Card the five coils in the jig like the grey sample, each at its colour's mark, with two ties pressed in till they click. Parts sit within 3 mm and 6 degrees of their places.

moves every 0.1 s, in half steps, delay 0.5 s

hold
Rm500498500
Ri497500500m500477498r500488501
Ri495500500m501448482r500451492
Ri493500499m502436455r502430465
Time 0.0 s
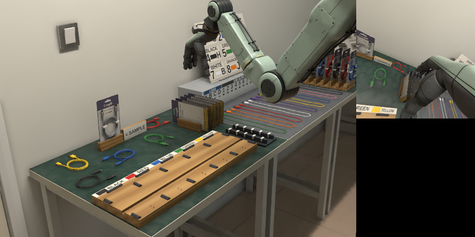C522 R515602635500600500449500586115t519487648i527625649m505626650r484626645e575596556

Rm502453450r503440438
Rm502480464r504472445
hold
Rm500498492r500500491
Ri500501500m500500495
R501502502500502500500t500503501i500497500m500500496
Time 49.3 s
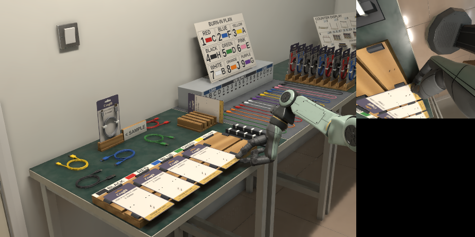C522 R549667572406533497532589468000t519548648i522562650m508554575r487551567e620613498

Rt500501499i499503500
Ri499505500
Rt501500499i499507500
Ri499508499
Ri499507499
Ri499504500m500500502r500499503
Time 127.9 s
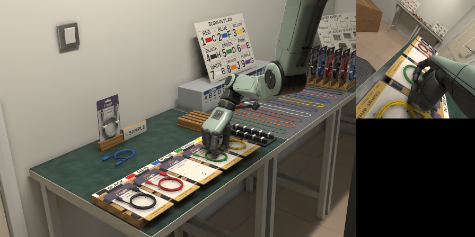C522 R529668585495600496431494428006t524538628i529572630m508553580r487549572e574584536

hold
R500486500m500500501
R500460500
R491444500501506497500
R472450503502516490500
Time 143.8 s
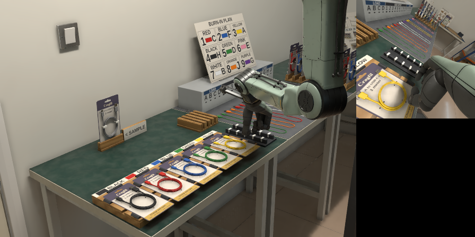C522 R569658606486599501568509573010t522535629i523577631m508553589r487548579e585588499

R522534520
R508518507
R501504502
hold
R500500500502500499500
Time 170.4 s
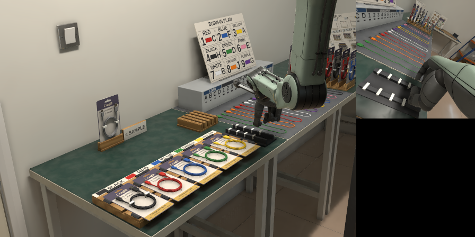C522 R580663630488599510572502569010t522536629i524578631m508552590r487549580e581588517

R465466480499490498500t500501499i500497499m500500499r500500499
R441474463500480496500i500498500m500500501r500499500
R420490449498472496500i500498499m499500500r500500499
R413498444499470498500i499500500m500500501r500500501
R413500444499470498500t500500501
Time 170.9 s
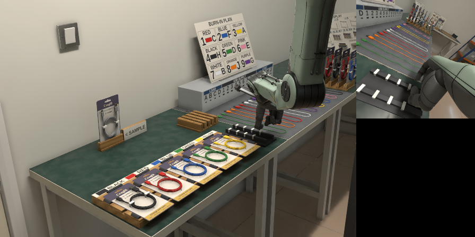C522 R579662629488599510571502570010t522536629i524577631m508552590r487549580e581588516

R413500441498470496500i500501500
R415500440499470498500
R416500437497470499500
R417500435497470499500
R419500434499470498500
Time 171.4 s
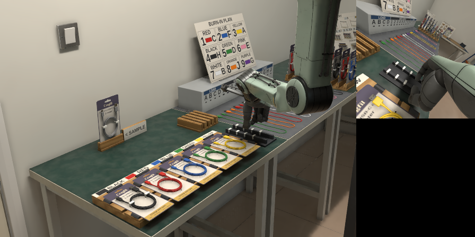C522 R561658617490599508555499583008t522537628i524575631m508552590r487548580e584588505

R421500430499470498500
R421500430499470498500
R423500429499468498500
R424500427499468498500
R426500426499470498500
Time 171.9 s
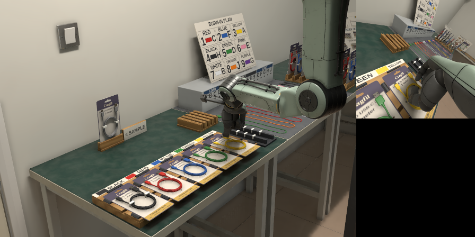C522 R537658600492600505530498595008t522537629i524576631m508552590r487548580e590588500

R428500425499470498500
R427500423499470498500
R428500422499470498500
R430500421499468498500
R433500418499468498500
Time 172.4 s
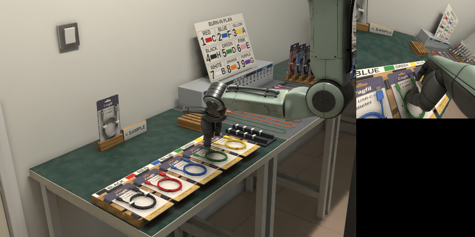C522 R516658580495600504501496600008t522537629i524576631m508552590r487548580e595588502

R435500417499468498500
R436506418499468498500
R443514424499470498500
R459530447499480498500
R479542473498490501500
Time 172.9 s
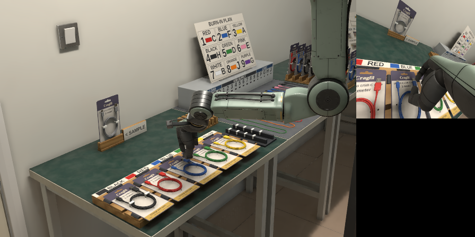C522 R495657556497600505470494595008t522537629i524576631m508552590r487548580e593588506

R493530490498496501500
hold
hold
hold
R499510498
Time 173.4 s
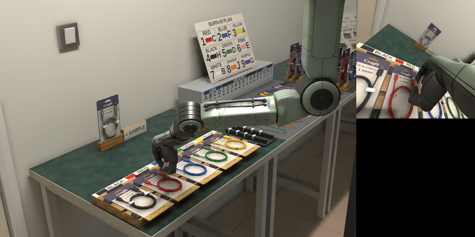C522 R482662540498600506450494587008t522537629i524576631m508552590r487548580e586588509

R499520498
R499522498500498500500
R500520500
R500512500
hold
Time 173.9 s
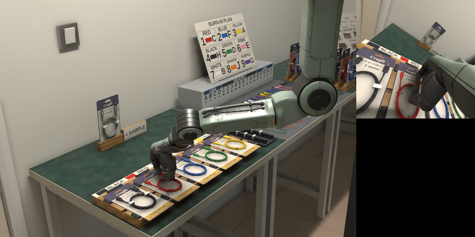C522 R482665540497600505449494586008t522537629i524576631m508552590r487548580e586588509

hold
hold
Rt500502501i500497500
Rt500504500i500495500
hold
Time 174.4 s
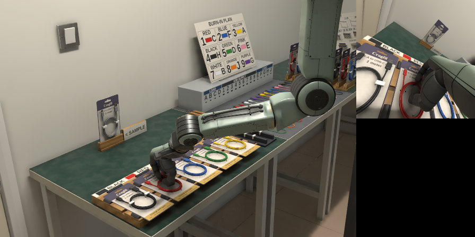C522 R482669539497600505449494586008t522537628i524576631m508552590r487548580e585588509

Ri501495500
Rt500501501i500495501
Rt500501501
Rt500502501i500496501
Rt500504500i501495500
Rt500500499i500499500
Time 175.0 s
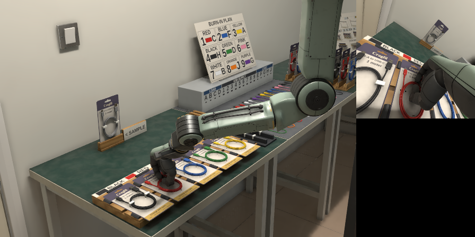C522 R482669539497600505449494586001t522541628i524571630m508552590r487548580e585589509

Rt501504497i501496497m500500498r500500498
Rt501508496i501493495m500499496r500500496
Rt502511495i502490494
Rm500500496r500500496
Rt501510496i502490495m500500496r500500497
Rm500500496r500500497
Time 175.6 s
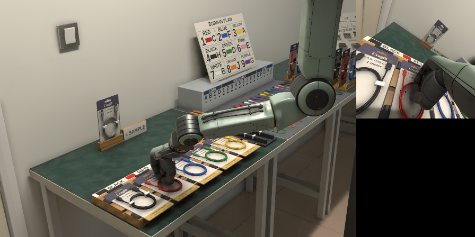C522 R481669539497600505449494586000t522542628i525566631m508552590r487548580e585589509

Rm500500496r500500497
hold
Rm500500496r500501497
hold
Rm500501497r500501497
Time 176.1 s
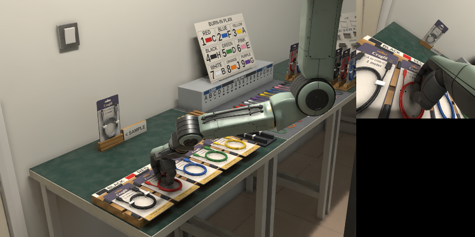C522 R482669539497600505449494586000t522544627i525566630m508552584r487548574e585588509

hold
R502496499m500501498r500501498
R503484501
R501476502
R502476504500496500500m500501499r500501499
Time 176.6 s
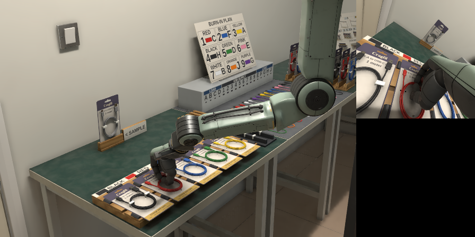C522 R482669539497600505449494586000t522544627i525566630m508552578r487549570e585588509

R503484505
R502492504500498500500
R500498500
hold
hold
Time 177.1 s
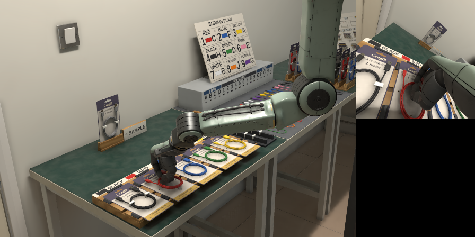C522 R482665540497600505448494585000t522544628i525566630m508553576r487550568e587588509

hold
hold
R499500498
hold
hold
hold
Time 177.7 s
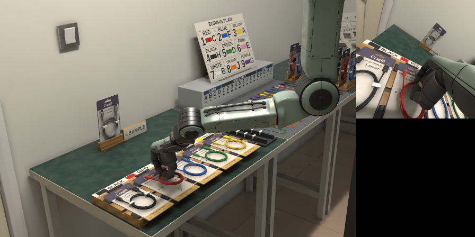C522 R482664540497600505447494585000t522544628i525566630m508554575r487551567e587588509

R500508500500502500500
R498514501500504500500
R498514501
R500514500
R501514502
R500510500
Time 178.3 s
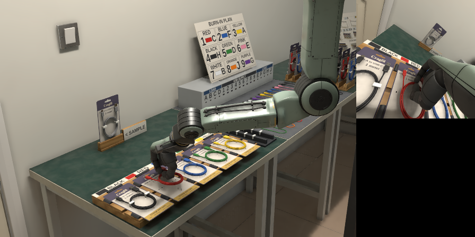C522 R482665540497600505448494585000t522544628i525566630m508554575r487551567e587588509

R502506499
hold
hold
hold
Rt501505498i501494497
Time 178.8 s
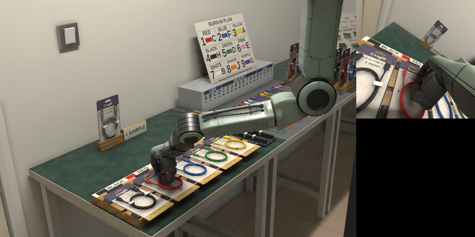C522 R482668540497600505448494585000t522544628i525566630m508554575r487551567e585588509

Rt500499500i500499500
Ri500501500
hold
Rt500499500i500501500
Ri500501500
Rt500495500i499506499m500500501r500500501
Rt500492501i498512499m500499506r500498506
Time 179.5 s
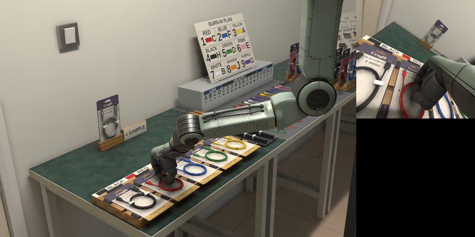C522 R482668540497600505448494585000t522542628i525567631m508554575r487551567e586588509

Ri499509500m500499507
Rt500497500m500500507r500499506
Ri500500501m500500507r500499507
Ri500499500m500500506
Rm500499505r500499504
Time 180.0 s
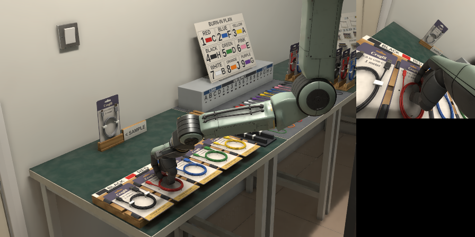C522 R482669540497600505448494585006t522538628i524573630m508554577r487551569e586588509

hold
Rr500500501
hold
R500484500
R501454502
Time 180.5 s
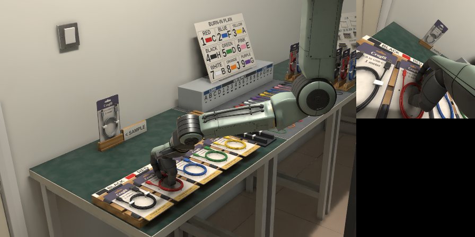C522 R482669540497600505448494585011t522535628i524577631m508553588r487548579e586588509

R514444518500506500500
R532452544498518501500
R550470567496526502500
R562490581497530504500
R566500585499532503500
R569502586499532503500
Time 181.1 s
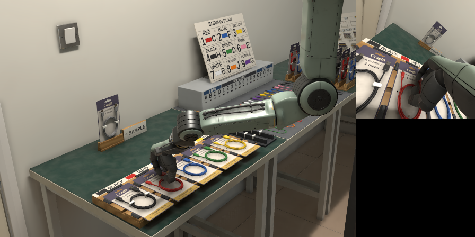C522 R482662541497600505449494586010t522535628i524577631m508552589r487548580e588588508

R570502583499532503500
R573504581501532502500
R575502581501532502500
R574502579501532502500
R576502578501532502500
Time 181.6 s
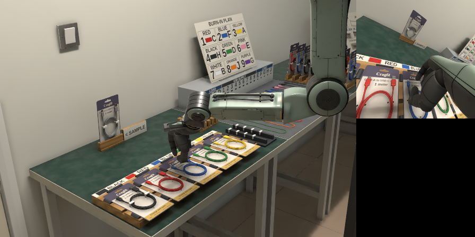C522 R500657563495600502476497597010t522535628i524577631m508552589r487548580e594588505

R580502576501532502500
R581502575501532502500
R580502573501532502500
R582502572503532501500
R585502569503532501500
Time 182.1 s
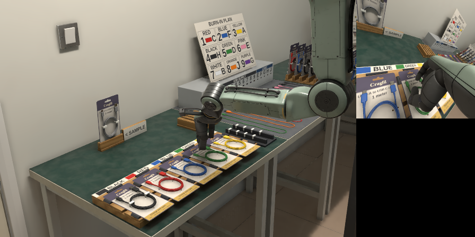C522 R518657583492600502503498600010t522535628i524577631m508552589r487548580e594587500

R587502568503532501500
R588502565501532502500
R588502562501532502500
R591500563503532501500
R592502561503534501500
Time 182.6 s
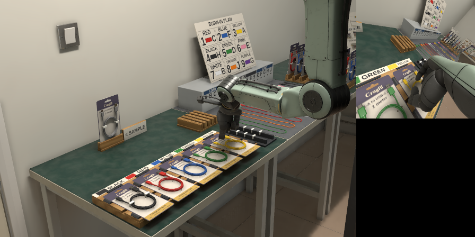C522 R541658603490599504532500595010t522535628i524577631m508552589r487548580e588588500

R593504558503534501500
R577514548503526501500
R548532532502516499500
R523532515501510497500
R509516504
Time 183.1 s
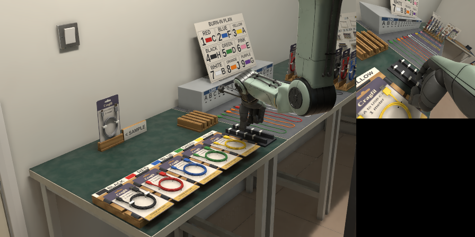C522 R568658622487599508562502579010t522535628i524577631m508552589r487548580e582589509

hold
hold
R492512506
R487526514
R490526512
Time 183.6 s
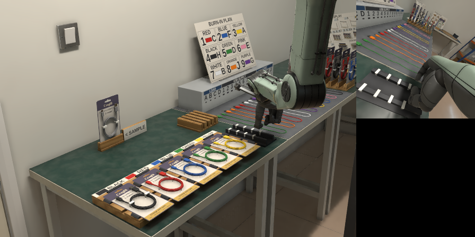C522 R580664630488599510572502569010t522535628i524577631m508552589r487548580e581588517

R497520504
R500510500
hold
hold
hold
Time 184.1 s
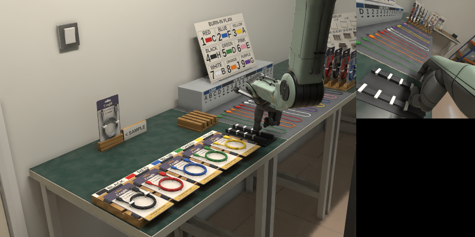C522 R579667631489599510572501569010t522535628i524577631m508552589r487548580e580588520

Rt500501500i500498500
Rt500504500i500495500
hold
Rt501504500i501495500
Rt501500500i501495500
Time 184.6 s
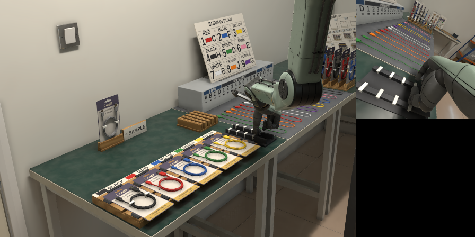C522 R579669632489599510573501569010t522535628i524577631m508552589r487548580e580588521

Rt500497500i500495500
Ri500498500
Rt500502499i500499499r500500499
Rt501507498i501496497m500500497r500500497
Rt501509497i501494496m500500496r500500496
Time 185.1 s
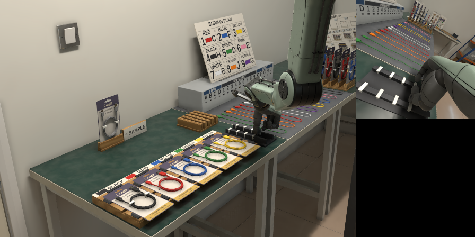C522 R579669631489599510573501569004t522539628i524571631m508552589r487548580e580588521

hold
Ri501492496m500500496r500500497
Rm500500496r500500497
Rm500500496r500500497
R500496500m500500496r500501497
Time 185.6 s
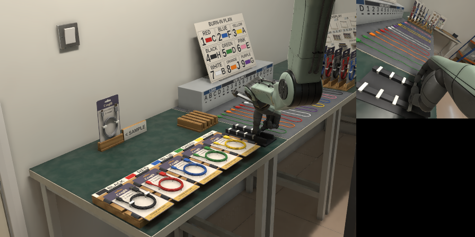C522 R579669632489599510573501569004t522538628i524569631m508552588r487548578e580588521

R499472498m500500496r500501497
R495450494
R472454472497500504500m500501497r500501497
R449470445496498505500
R437486429495498507500
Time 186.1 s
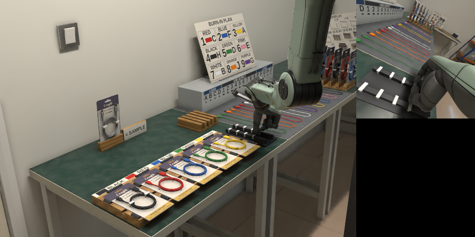C522 R579669632489599510573501569004t523538629i524569631m508552581r487549572e580588520

R432498425493500508500m500501499r500502499
R429502424492500506500
R429502424492498506500
R429502424493498508500
R429500424493500508500
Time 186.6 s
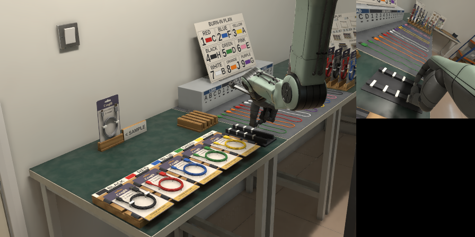C522 R569659621485599508572505569004t523538629i524569631m508553576r487550568e582589510

R429500424494500505500
R429502424495498503500
R429502424495498503500
R427500423495500503500
R427500423494500501500
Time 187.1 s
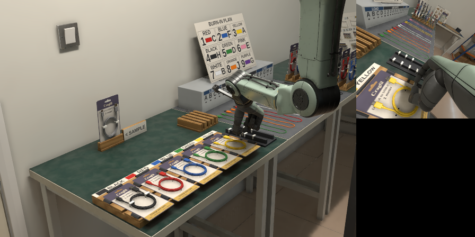C522 R549659600480598503572512569005t523538629i524569631m508554576r487552568e587588502

R429502424
R429502424
R428500422496500500500
R427500423497500499500
R427500423499500498500
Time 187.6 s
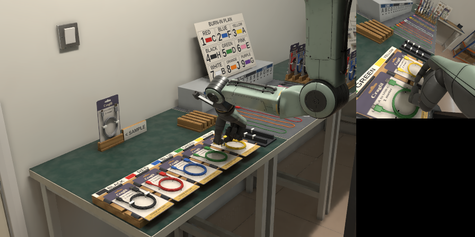C522 R529659579480598501572514568005t523538629i524569631m508554576r487552568e590588503

R427500423501498497500
R428500420501498497500
R428500420501500497500
R428500422504500498500
R427500423504500498500
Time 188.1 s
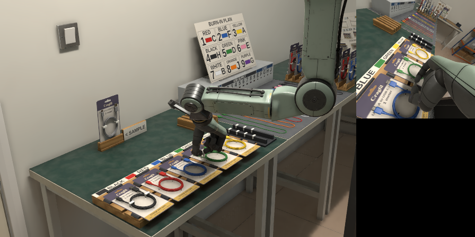C522 R512659559481598501572514568005t523538629i524569631m508554576r487552568e583589509

R430502426503498496500
R448514443
R468526465499500498500
R485520483
hold
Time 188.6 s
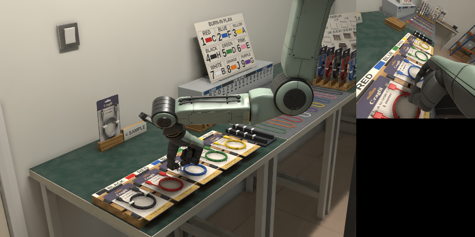C522 R492659538483598506572508569005t523538629i524569631m508554576r487552568e565587509

hold
hold
R497506504
R494510505
R495510503
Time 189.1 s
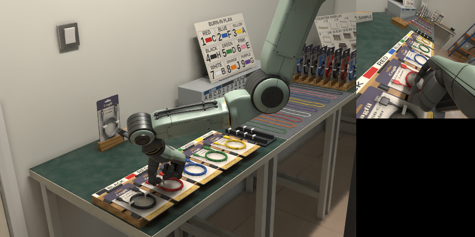C522 R482663527486599507572505569005t523538629i524569631m508554576r487552568e554584506

R498510501
R500510500
R500508500
hold
Rt500509496i502493497
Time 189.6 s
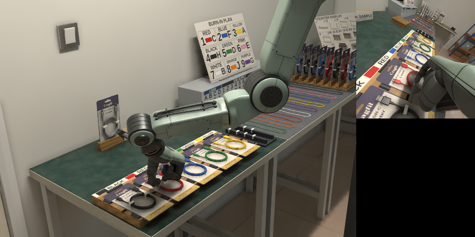C522 R481664528485599507572506569005t523538629i524569631m508554576r487552568e553584506

hold
hold
R500504500
R500506500
R500506500
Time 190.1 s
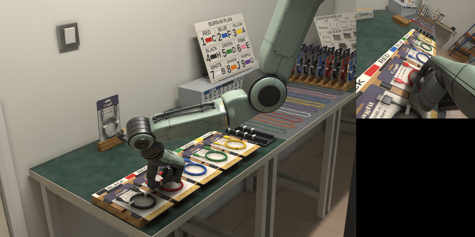C522 R481666528485599507572506569005t523538629i524569631m508554576r487552568e552584506

hold
hold
R500500500
hold
hold
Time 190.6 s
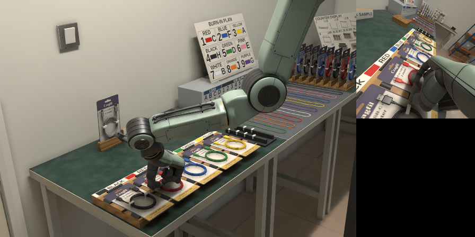C522 R481666528485599507572506569004t523538629i525569631m508554576r487552568e552584506

hold
Rt500505498i500495498
Rt500501500i500499500
Rt500499500i500501500
hold
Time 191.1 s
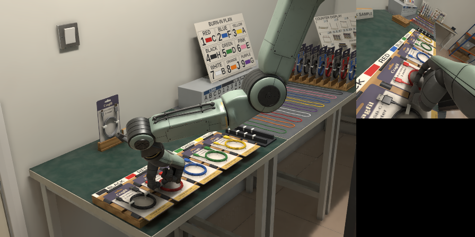C522 R481666528485599507572506569004t523538629i525569631m508554576r487552568e552584506

Rt500498500i500502500
Rt500497500i500504500m500499503r500499502
Rt500496500i499507500m500498508r500498506
Rt500498500m500498509r500499506
Ri499503499m500499508r500499507
Rt500501500i499501499m500500506r500499506
Rr500498505
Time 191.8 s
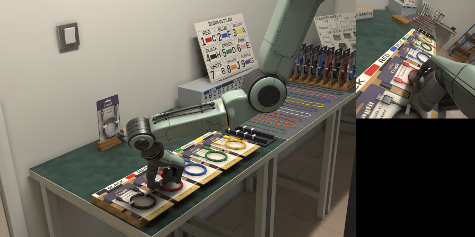C522 R481666528485599507572506569006t523537629i525571631m508554576r487552568e552584506

hold
R501490502m500500501
R505468506
R519458519498500501500
R543472545496500502500
